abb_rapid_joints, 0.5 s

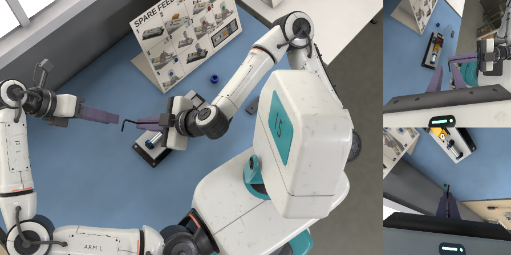R joints 118 5 -88 118 -110 72 -113, 385 149 262, 58 44 -68, -74 63 -23, 5. L joints 112 57 -90 80 -36 102 -6, 420 223 318, -26 -64 -72, -60 -48 64, 28. Torso joints 305. Base. Camera 0 277 1197, 30 -24 -92, -53 -85 4
T_ROB_R: MoveAbsJ [118.4,5.0,-88.3,117.5,-110.3,72.0,-112.8], vmax, fine, tool0;
T_ROB_R: g_MoveTo 4.5;
T_ROB_L: MoveAbsJ [112.2,56.6,-90.4,80.0,-35.8,102.2,-6.2], vmax, fine, tool0;
T_ROB_L: g_MoveTo 28.5;
Set_torso [304.9];
Set_base [0.0,0.0,0.0];

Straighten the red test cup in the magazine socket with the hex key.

T_ROB_R: MoveAbsJ [119.0,5.3,-88.7,118.2,-110.7,71.2,-113.0], vmax, fine, tool0;
T_ROB_R: g_MoveTo 0.5;
T_ROB_L: MoveAbsJ [108.1,56.9,-90.8,88.8,-34.5,94.7,-4.0], vmax, fine, tool0;
Set_base [-0.1,0.0,0.0];
